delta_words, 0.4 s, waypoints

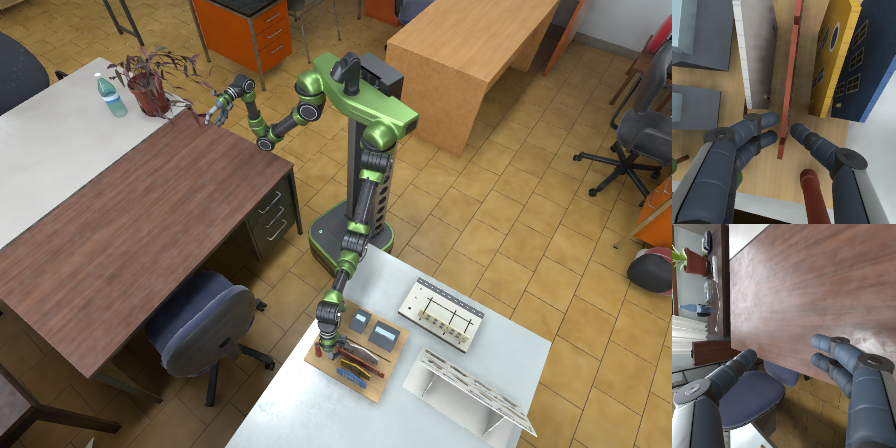R -592 1229 1384, -59 71 -39, 32 65 69, 59, tips 0 -39 145, 12 38 146, -12 38 146. L 3 1560 421, 35 94 -7, -46 11 -88, 13, tips 0 16 146, 12 -14 147, -12 -14 147. Base. Camera 2386, -1 84 55, 100 1 0

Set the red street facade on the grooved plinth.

R right 0 open 1t500500500i500500500m500500500 L right 1 down 6 tipaway 0 close 1t500500501i500500500m500500500 B500500500
